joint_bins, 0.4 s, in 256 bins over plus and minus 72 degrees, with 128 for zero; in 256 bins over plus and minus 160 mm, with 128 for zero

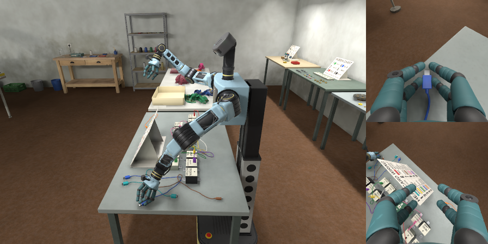R joints 77 52 -28 73 82 -106 61, 571 -362 503, 40 40 -83, 71 -71 0, 40, tips 19 -28 131, 19 28 131, -19 28 131, -19 -28 131. L joints 75 42 -131 87 -155 63 45, 518 375 29, 50 50 -70, 71 -71 -1, 5, tips 19 11 131, 19 -11 131, -19 -15 133, -19 16 133. Torso joints 811. Base. Camera 251 1238 888, 4 -90 -43, -100 -4 -2

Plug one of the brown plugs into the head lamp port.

128 128 128 128 128 128 128 92 128 128 128 128 128 128 128 128 128 128 128 128 128 128 128 128 128 128 128 21 128 132 128 128 124 128 128 128 125 128 128 126 128 128 128 128
